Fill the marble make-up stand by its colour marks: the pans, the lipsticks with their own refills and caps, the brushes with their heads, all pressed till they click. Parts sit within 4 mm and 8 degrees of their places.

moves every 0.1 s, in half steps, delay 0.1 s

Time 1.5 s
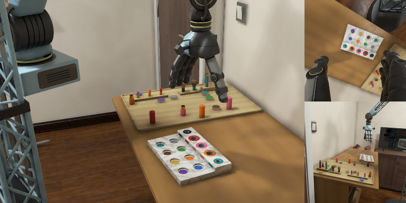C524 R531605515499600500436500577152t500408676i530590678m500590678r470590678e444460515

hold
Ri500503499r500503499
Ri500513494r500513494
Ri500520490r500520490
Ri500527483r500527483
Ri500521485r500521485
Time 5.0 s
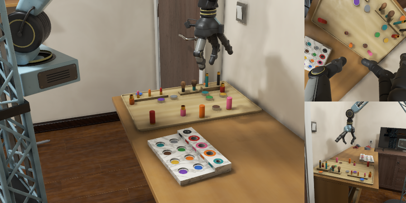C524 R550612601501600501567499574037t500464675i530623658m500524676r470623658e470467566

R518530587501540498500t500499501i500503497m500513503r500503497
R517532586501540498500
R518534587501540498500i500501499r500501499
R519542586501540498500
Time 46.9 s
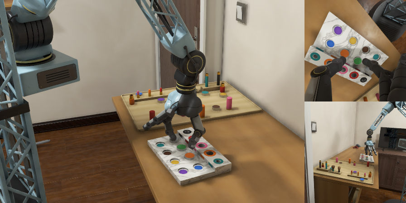C524 R519651524493600505418491557048t500460679i530625657m500531678r470618663e463488491

R548472600500484500500e537498545
R549482606498484499500r500505496e547506549
R550488608499484497500r500503497
R550490608499484497500t500501500
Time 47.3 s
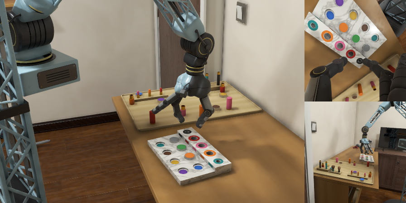C524 R528645544493600504412492547044t500465676i530625657m500532678r470623658e470487500

R550494608499484497500
R550496608499484497500
R550498608499484497500
R550500608499484497500
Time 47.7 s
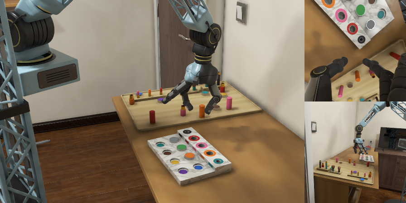C524 R538644566494600502407493537043t500466676i530625657m500532678r470625657e481490513

R551500607499484497500e550534555
R550502608499484497500
R548504607499484497500
R550506608499482497500
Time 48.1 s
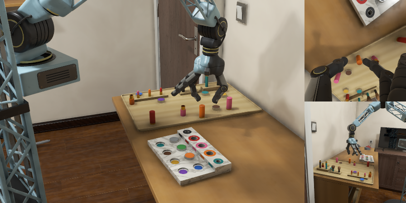C524 R549644588495600501404494526043t500466676i530625657m500532678r470625657e491496525

R551508607499482497500
R549512606501484496500
R549514606501484496500
R548516607501484496500e541554568
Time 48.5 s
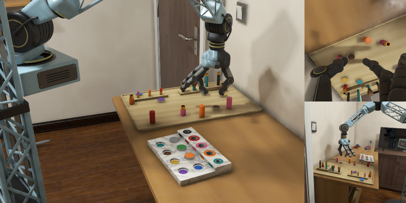C524 R559646610496600500401496514043t500466676i530625657m500532678r470625657e500505539

R549518606499484497500
R549524603499484497500
R547528602501486496500
R541534590502488497500
